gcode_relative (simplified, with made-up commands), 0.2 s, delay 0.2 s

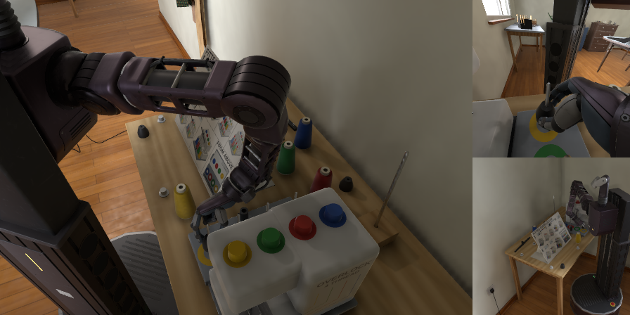R -1 -375 90, -55 -11 -83, -17 98 -1, 28, tips 13 18 104, 20 57 105, 5 59 105, -8 35 47, -18 35 43. Base. Camera -359 -572 769, 66 23 -72, 30 -95 -2

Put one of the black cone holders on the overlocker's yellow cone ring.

G91 G1 X0.2 Y0.8 Z-9.6 A0.0 B0.0 C0.0 S12.8
